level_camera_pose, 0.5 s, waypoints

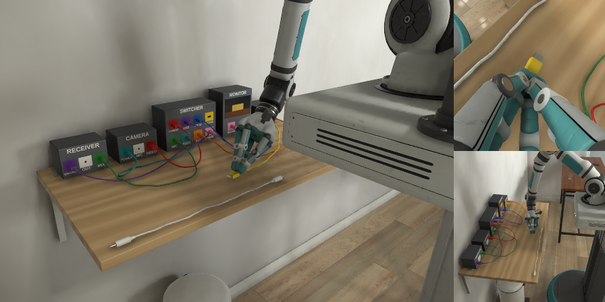R 38 367 805, -44 71 -56, -61 22 76, 2, tips 0 -9 150, 3 -1 149, 5 8 151, -4 6 151, -7 -3 151. Base. Camera 1336, 0 38 93, 100 -1 0
R509592451456571444439522576002t500500500i500500500m500500500r500500500l500500500 B500500500

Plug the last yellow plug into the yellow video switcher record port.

R509575463440573468477522595059t500536471i456513460m470457456r529460458l547517457
